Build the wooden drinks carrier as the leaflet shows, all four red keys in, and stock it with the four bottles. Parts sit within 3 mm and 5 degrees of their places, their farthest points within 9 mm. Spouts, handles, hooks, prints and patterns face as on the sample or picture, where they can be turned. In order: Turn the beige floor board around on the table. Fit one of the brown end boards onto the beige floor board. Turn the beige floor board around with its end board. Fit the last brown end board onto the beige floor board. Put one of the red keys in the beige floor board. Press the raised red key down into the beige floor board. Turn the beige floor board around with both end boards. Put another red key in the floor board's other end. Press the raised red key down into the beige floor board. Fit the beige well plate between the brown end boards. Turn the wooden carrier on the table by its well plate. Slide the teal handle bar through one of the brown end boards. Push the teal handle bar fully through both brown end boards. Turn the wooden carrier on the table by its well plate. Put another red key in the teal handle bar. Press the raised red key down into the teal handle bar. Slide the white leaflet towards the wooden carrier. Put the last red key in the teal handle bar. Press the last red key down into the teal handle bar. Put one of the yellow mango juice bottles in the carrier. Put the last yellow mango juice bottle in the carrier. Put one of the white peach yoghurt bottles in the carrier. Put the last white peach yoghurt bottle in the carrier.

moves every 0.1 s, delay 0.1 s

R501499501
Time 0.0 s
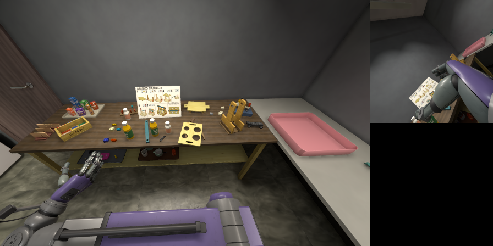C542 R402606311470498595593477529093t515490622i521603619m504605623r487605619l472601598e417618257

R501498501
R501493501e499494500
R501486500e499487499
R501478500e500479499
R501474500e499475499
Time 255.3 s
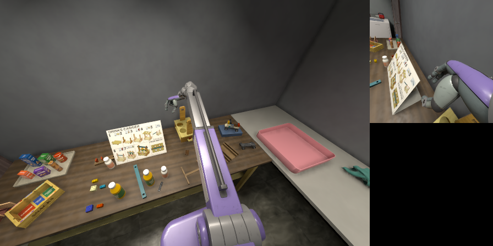C543 R470639436475590465414497551043t515518622i524576623m506576623r492531578l482532570e512600417

R458513458504484498500
R460518458504484499500
R463522459504485499500
R464525458504485499500
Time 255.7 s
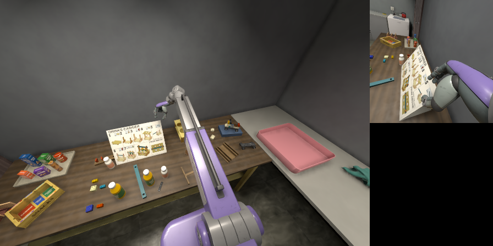C543 R453644420486593466405497531042t515519622i524576623m506576623r492531578l482532570e494603408

R466528459504485499500
R468531459504485500500
R470534460503486500500
R472535460503486500500
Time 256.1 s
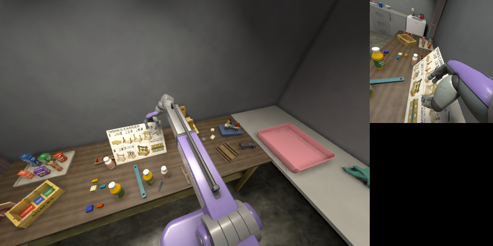C542 R440656405494595469401497510042t515519622i524576623m506576623r492531578l482532570e480612397

R474536461503487500500
R476538461503487500500
R478539461503487500500
R480540461503487500500
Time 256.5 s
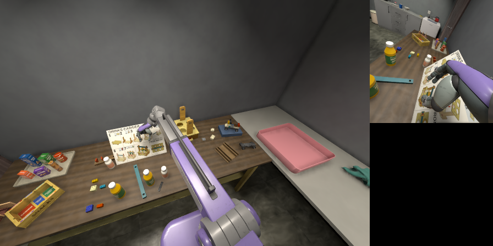C542 R429671389500596473400498492042t515519622i524576623m506576623r492531578l482532570e468624387

R481541461504487500500
R482541461504487500500
R484542462503487501500
R485543461502486501500
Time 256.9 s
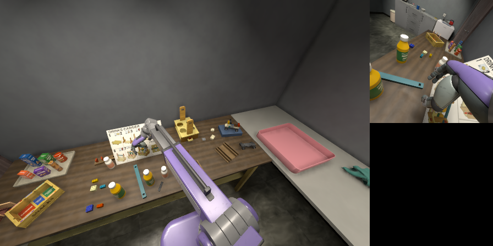C542 R421687375505597478403499474042t515519622i524576623m506576623r492531578l482532570e458637376

R487543463503487501500
R489540465503488501500
R493532471502490501500
R495523478501492500500
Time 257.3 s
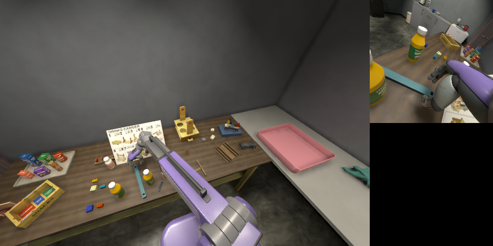C542 R415704360508598483410500457042t515519622i524576623m506576623r492531578l482532570e450650365

R498512488501496500500
hold
R501500499
hold
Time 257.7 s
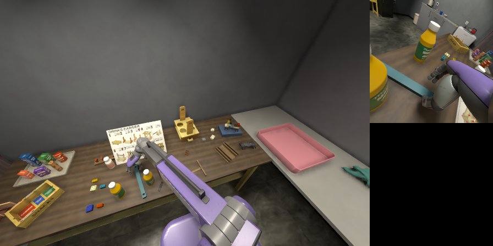C542 R413711355509598485413500451042t515519622i524576623m506576623r492531578l482532570e448656361

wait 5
R501499501
hold
hold
hold
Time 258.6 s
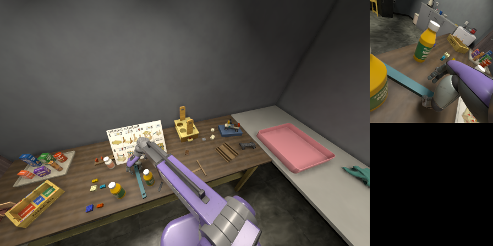C542 R413711355509598485413500451042t515519622i524576623m506576623r492531578l482532570e448656361

R502506499
R503513497
R504518497
R504517497t500501500i500496500m500498500
R503515497t500504500i500494500m500495500
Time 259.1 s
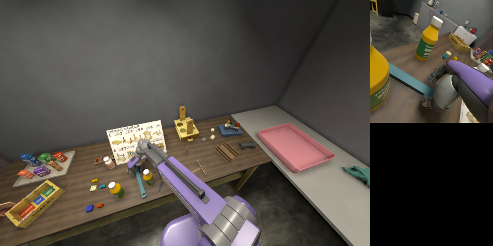C542 R414715354509598485413500451042t515519622i524576623m506576623r492531578l482532570e448659361

R502511498m500495500
R501506498t500505500i500497500m500496500
Rt500504499i500497499m500498499
Rt500510498i499494499m500495499r500499497l501500498
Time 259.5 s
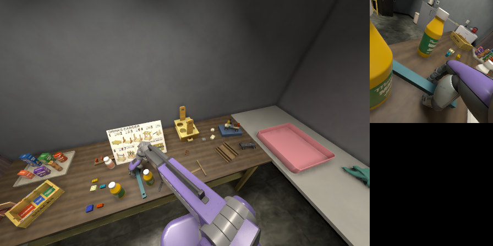C542 R414721354509598485413500451033t515523622i524571623m506571623r492531578l482532570e449664360

Rt500501500i500497500m500498500r499500500l500501500
Rt500502501i500498501m500496501
Rt500497501i500503501m500496501r500501501
Ri500503500m500495500l501500501
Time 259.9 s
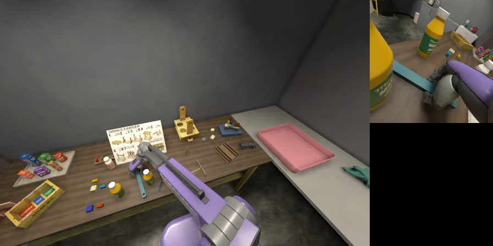C542 R414721353509598485413500451025t515527622i523567623m506568623r491531578l481532570e448664360

Ri500502500m500494500
Rt500510497i500490498m500496498r500499498l501499500
Rt501520494i499485497m500493496r500499496l501499496
Rt502527490i498483496m500489494l502499496
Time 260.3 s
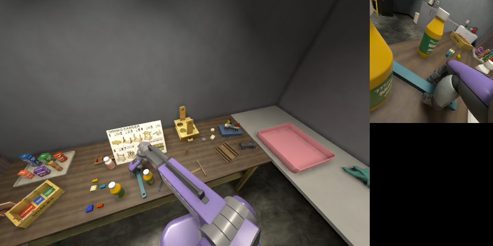C542 R414720353509598485413500451025t515526622i523567623m506564623r491532578l482532570e448664360

Rt503524491i498487497r500499496l502499496
R501499500t502517495i499491498m499492497r500499496l502500496
R501497500r500499496l501499496
R501489500r500499496l501499496
